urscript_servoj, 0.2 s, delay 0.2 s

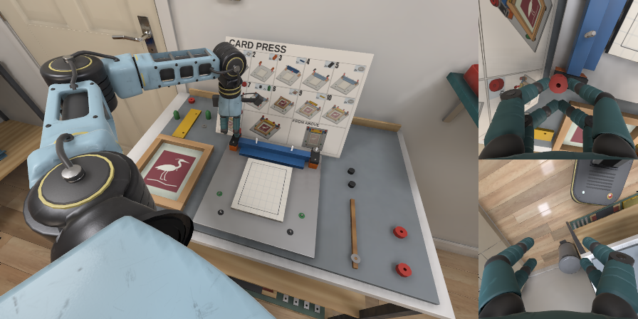R joints 143 91 -133 133 97 -98 -54, 336 -324 153, 0 0 -100, -13 99 0, 70, tips 19 -43 131, 19 43 131, -19 43 131, -19 -43 131. L joints 87 82 -92 99 -91 85 -119, 435 446 74, 0 0 -100, -72 -70 0, 19, tips 19 18 130, 19 -17 131, -19 -5 127, -19 6 127. Torso joints 640. Base. Head 47 50. Camera 105 57 535, 44 47 -77, 73 -68 0
servoj([2.4947, 1.5851, -2.3207, 2.3263, 1.6872, -1.7036, -0.9449]) # right
rq_move(95) # right
set_thumb([0.019, -0.043, 0.131]) # right
set_index([0.019, 0.043, 0.131]) # right
set_middle([-0.019, 0.043, 0.131]) # right
set_ring([-0.019, -0.043, 0.131]) # right
servoj([1.5198, 1.4357, -1.6115, 1.7231, -1.5961, 1.4824, -2.0792]) # left
rq_move(212) # left
set_thumb([0.019, 0.018, 0.130]) # left
set_index([0.019, -0.017, 0.131]) # left
set_middle([-0.019, -0.005, 0.127]) # left
set_ring([-0.019, 0.006, 0.127]) # left
set_torso([0.640])
set_base([0.000, 0.000, 0.0000])
set_head([0.8178, 0.8715])

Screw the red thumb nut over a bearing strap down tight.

servoj([2.4958, 1.5856, -2.3195, 2.3263, 1.6882, -1.7053, -0.9450]) # right
servoj([1.5508, 1.3959, -1.6427, 1.6548, -1.5852, 1.4779, -2.9049]) # left
rq_move(246) # left
set_thumb([0.018, -0.004, 0.120]) # left
set_index([0.019, 0.016, 0.112]) # left
set_middle([-0.019, 0.015, 0.114]) # left
set_ring([-0.019, -0.015, 0.113]) # left
